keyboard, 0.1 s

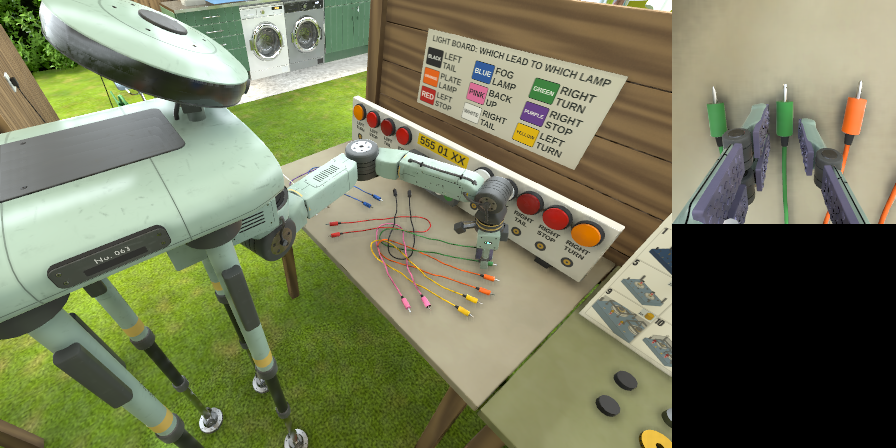R 423 718 620, 21 98 3, -30 9 -95, 24. Base. Camera 1559, -1 68 73, 100 1 0

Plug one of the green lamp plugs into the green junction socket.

> x24
